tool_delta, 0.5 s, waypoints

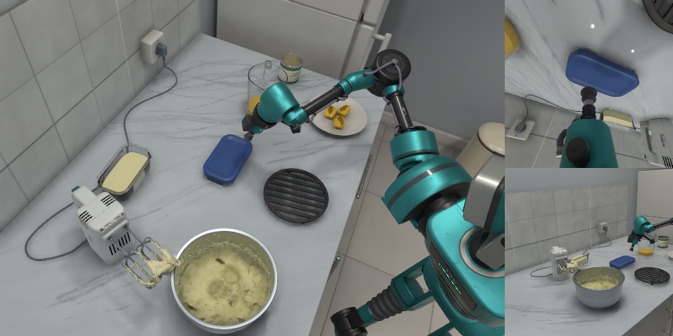R 67 797 755, -31 93 18, 17 24 -95, 40. Camera 892, 8 77 63, 100 -10 0

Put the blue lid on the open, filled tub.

R501490516502498514500
